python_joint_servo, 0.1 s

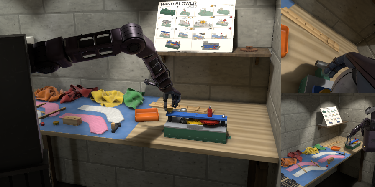R joints 51 112 -102 83 71 -15 59, 182 -688 118, 0 1 -100, 49 -87 -1, 47, tips 13 6 104, 20 66 105, 5 66 105, -8 34 55, -17 33 50. Torso joints 707. Base. Camera -992 -178 579, 91 -29 -29, -31 -95 -4
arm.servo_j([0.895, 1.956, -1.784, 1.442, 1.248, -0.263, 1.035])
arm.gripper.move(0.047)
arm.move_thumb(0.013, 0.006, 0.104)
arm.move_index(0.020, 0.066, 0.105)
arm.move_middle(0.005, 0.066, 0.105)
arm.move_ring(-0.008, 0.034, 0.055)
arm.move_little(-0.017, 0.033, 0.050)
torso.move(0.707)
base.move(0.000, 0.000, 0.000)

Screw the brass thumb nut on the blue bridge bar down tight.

arm.servo_j([0.858, 1.924, -1.763, 1.376, 1.386, -0.243, 0.914])
arm.gripper.move(0.038)
arm.move_thumb(0.013, 0.016, 0.104)
